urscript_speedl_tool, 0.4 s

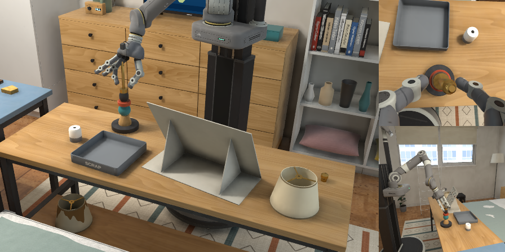R -259 717 1734, -23 88 -42, -90 -3 44, 46, tips 0 -35 176, 30 125 157, 0 34 178, -30 125 157. Base. Camera 940, 1 47 88, 100 -3 0

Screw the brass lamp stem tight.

speedl(in_tool([-0.027, 0.003, 0.045, 0.46, 0.44, -0.69]), a=5)
rq_move(179)
set_thumb([0.000, 0.000, 0.000])
set_index([0.000, 0.000, 0.000])
set_middle([0.000, 0.000, 0.000])
set_ring([0.000, 0.000, 0.000])
set_base([0.000, 0.000, 0.000])
